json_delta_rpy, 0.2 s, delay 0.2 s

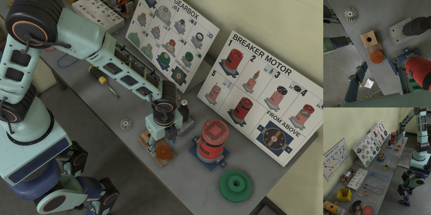R 324 -313 89, 0 0 -100, 98 -18 0, 72. Base. Camera 16 -643 1005, 37 41 -84, 74 -67 0

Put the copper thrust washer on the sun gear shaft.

{"arm": {"position": {"x": 0.7, "y": -0.1, "z": -1.9}}}
